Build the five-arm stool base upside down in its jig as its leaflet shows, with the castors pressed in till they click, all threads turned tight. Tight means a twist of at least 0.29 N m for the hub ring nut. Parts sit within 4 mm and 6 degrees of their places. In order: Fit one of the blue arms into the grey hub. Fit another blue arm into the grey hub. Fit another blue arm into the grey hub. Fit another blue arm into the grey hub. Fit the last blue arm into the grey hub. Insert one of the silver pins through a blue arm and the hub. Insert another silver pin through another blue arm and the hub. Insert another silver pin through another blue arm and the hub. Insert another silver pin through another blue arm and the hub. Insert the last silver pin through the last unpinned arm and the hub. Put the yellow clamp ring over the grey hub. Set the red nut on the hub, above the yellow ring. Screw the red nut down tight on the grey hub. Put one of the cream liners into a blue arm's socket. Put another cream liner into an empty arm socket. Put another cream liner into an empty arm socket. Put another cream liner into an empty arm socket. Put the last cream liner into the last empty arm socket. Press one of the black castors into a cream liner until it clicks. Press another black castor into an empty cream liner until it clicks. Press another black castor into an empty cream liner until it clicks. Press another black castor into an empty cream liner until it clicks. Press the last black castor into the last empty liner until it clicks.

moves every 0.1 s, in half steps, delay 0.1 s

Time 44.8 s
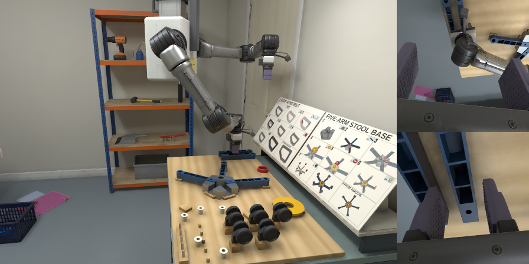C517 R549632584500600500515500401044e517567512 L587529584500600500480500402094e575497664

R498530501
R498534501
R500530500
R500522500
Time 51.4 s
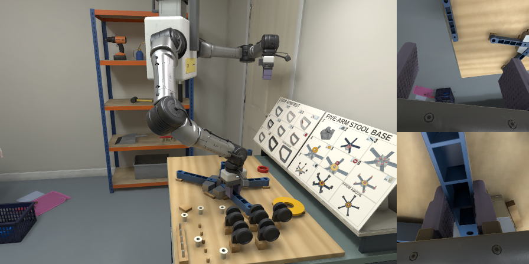C517 R533638475500600500411500455025e471548443 L587529584500600500480500402094e575497664

hold
hold
hold
hold
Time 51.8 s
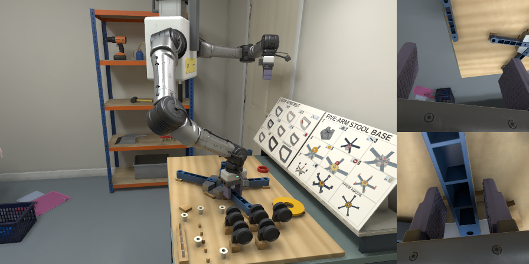C517 R533638475500600500411500455044e471548443 L587529584500600500480500402094e575497664

R500492500
R500478500
R503460512500496500500
R505442540500488500500
R509444571500480500500
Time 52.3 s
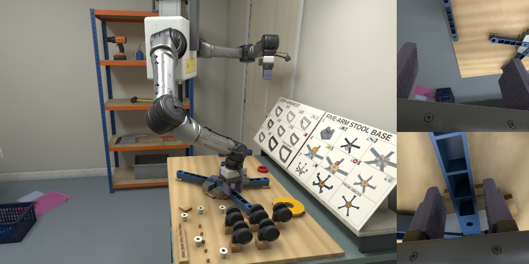C517 R533631477500600500412500453044e471545441 L587529584500600500480500402094e575497664

R511462594500474500500
R511478606500468500500
R512488610500466500500
R514494609500468500500
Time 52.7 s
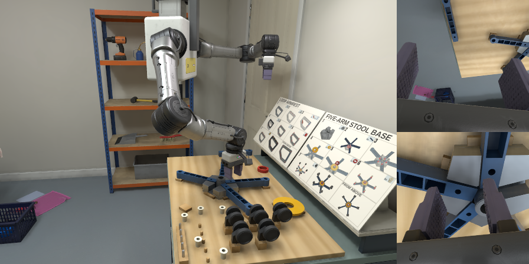C517 R535624497500600500423500436044e479551448 L587529584500600500480500402094e575497664

R512498610500468500500
R512500610501468502500
R513502612501468502500
R514504609500468500500e548540574
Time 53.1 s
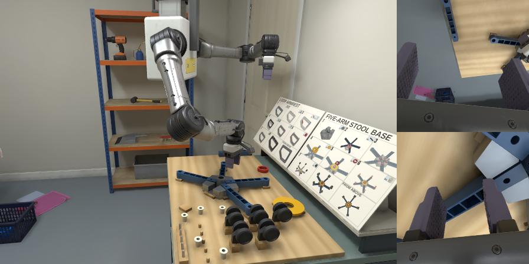C517 R538623522500600500441500419044e490560461 L587529584500600500480500402094e575497664

R512504610500468500500
R510506611500468500500
R512506610502468499500
R514506609500468500500
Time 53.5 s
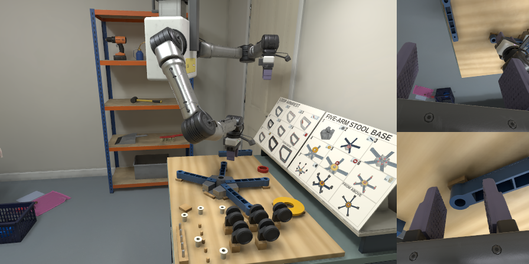C517 R541624546500600500463500407044e501567478 L587529584500600500480500402094e575497664

R512508610500466500500
R512508610502466499500
R511508609500468500500
R512508608500468500500
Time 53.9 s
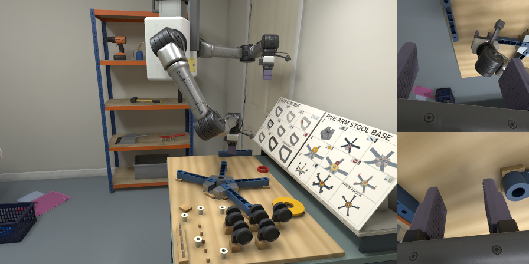C517 R543626570500600500487500401044e512568499 L587529584500600500480500402094e575497664

R514508609502468499500
R511510599500472500500
R507512582500476500500
R505514554500484500500
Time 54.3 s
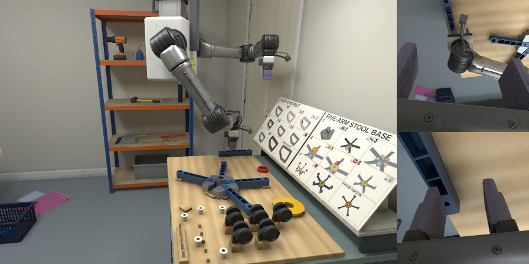C517 R546629592500600499510500400044e518566519 L587529584500600500480500402094e575497664

R503518522
R501516504
R499508498
hold
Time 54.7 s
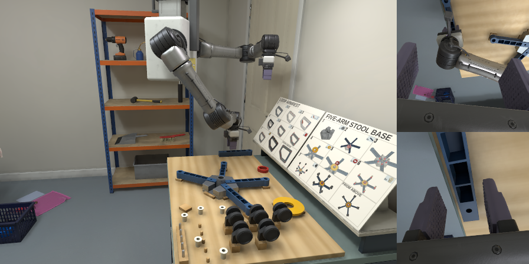C517 R547632597500600499515499401044e518566524 L587529584500600500480500402094e575497664

hold
R500510500
R500520500
R500530500
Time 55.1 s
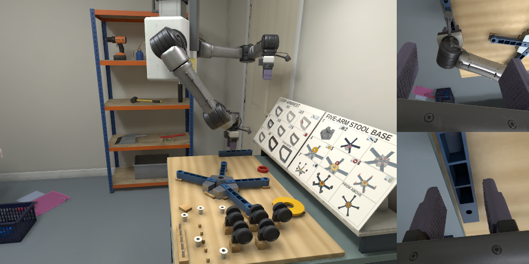C517 R547633597500600500515500401044e517566524 L587529584500600500480500402094e575497664

R502534499
R500530500
R500522500
R500512500
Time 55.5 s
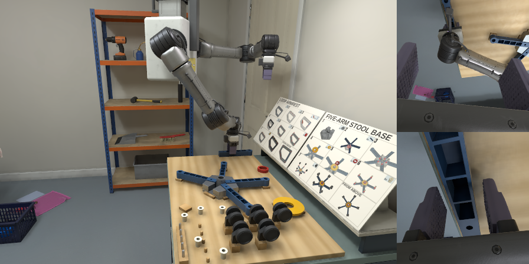C517 R547640597500600500515500401044e516567527 L587529584500600500480500402094e575497664

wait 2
R500500500500500500460
R500500500500500500460
R500500500500500500460
hold
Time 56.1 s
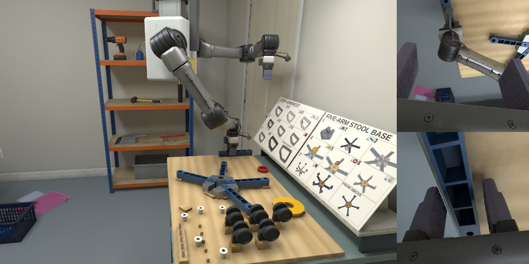C517 R547641597500600500515500401040e516567527 L587529584500600500480500402094e575497664

R500500500500500500465
hold
hold
R500498500
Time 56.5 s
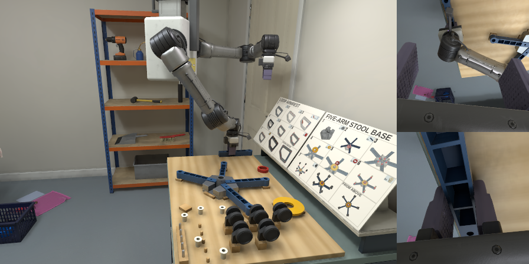C517 R547641597500600500515500401025e516567527 L587529584500600500480500402094e575497664

R499496498
R498488494502504499500
R493478483503510501500
R484470455503528501500
R474464426503544501500e467522412
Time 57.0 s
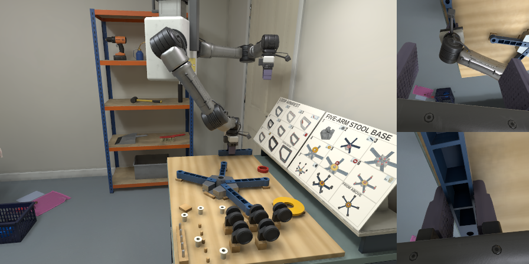C517 R546637594500600501509501400025e514568519 L587529584500600500480500402094e574497664

R467464409503554501500
R465466405503558501500
R467468404502560499500
R465468403502560499500
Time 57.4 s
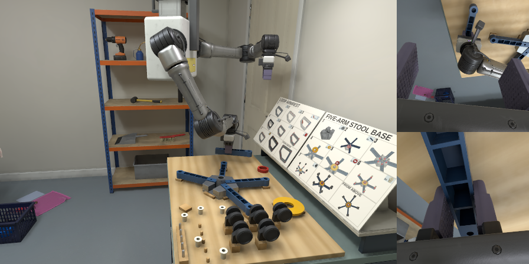C517 R539630575501600503468503405025e503572497 L587529584500600500480500402094e574497664

R465470403503560498500
R465470403503560498500
R465470403502558499500
R465470403502558499500
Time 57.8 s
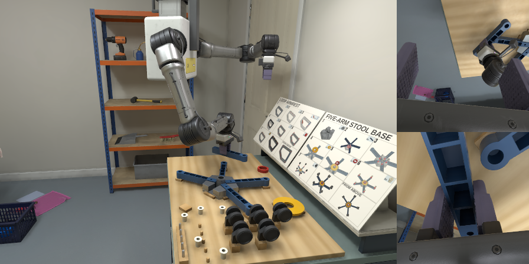C517 R531623554504600505430506429025e487572478 L587529584500600500480500402094e574497664

R465470403502560496500e417484431
R465472403501560497500
R464474401501560497500
R466474400499560496500
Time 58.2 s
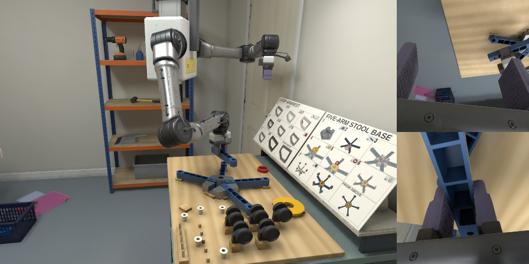C517 R523616532508600503406508468025e469567463 L587529584500600500480500402094e575497664

R466478400499560496500
R464482401499562496500
R465486398499562496500
R464490397498562497500
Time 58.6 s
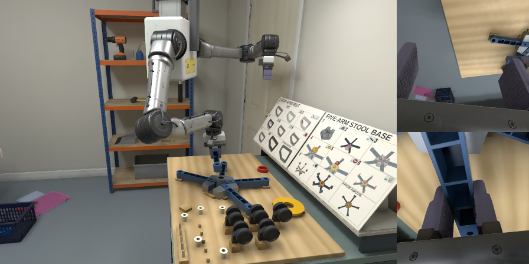C517 R516612510512599499402512514025e453555450 L587529584500600500480500402094e575497664

R464500397499562498500
R463512399498560497500
R467536409498554497500
R472554423497546499500
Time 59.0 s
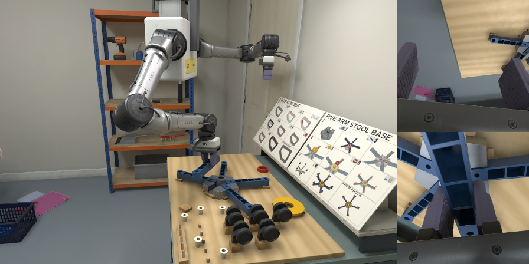C517 R508613488512599492418514555025e441542441 L587529584500600500480500402094e575497664

R481562450497530499500
R492558477499516498500e484522523
R498544494
R500528500
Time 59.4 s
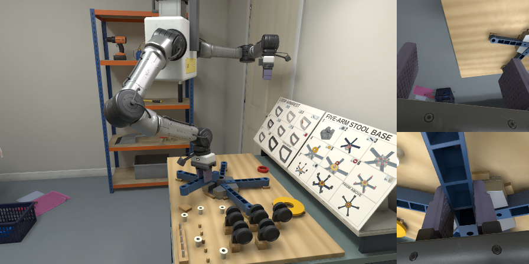C517 R504626479511599489431515571025e438544444 L587529584500600500480500402094e575497664

R500512500
hold
hold
hold
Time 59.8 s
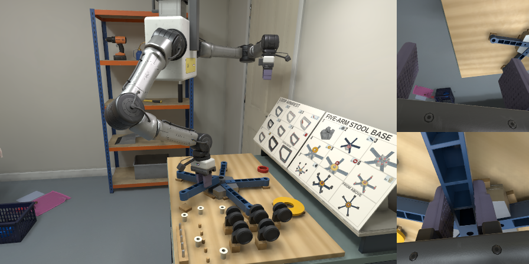C517 R504629479511599489431515571025e438545445 L587529584500600500480500402094e575497664

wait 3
R498508501498500501500
R499518503
R499516503
R501510502501500502500
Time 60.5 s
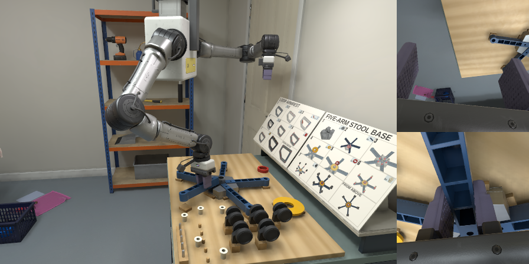C517 R504631479511599489431516571025e438547447 L587529584500600500480500402094e575497664

R502516499508500512500
R504528499516500520500
R506538501512502518500
R505546504502502511500
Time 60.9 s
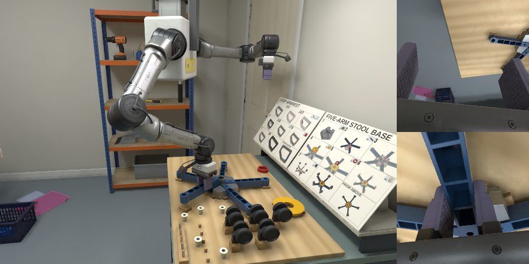C517 R505632479502600500429501571026e442546445 L586529584500600500480500402094e575497664

R503544505
hold
hold
hold
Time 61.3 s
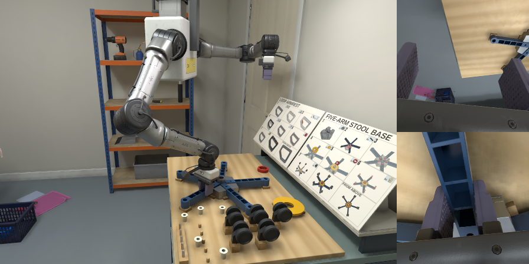C517 R505638479498600498430500571026e443550448 L587529584500600500480500402094e574497664

R501502502503500498518
hold
hold
hold
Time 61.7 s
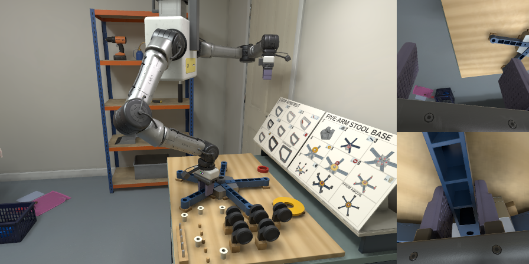C517 R505638480499600499430500571037e443550448 L587529584500600500480500402094e575497664

hold
hold
R500498500
R500486500
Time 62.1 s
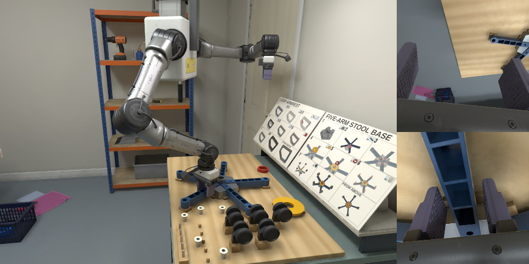C517 R505638480500600500430500571043e443550448 L587529584500600500480500402094e575497664

R498474497
R492460477500496500500
R480454453500494500500
R469462426500490500500
